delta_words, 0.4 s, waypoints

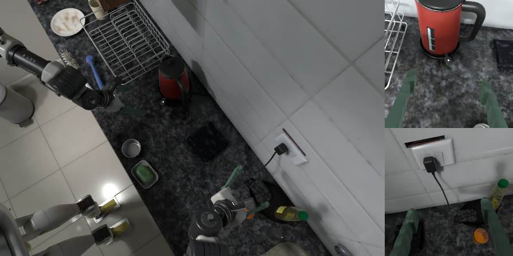R 195 790 41, 65 62 44, 55 0 -83, 124. L -246 945 422, 51 80 31, 50 1 -86, 124. Camera 1132, 0 95 30, 100 0 0

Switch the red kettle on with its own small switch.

done
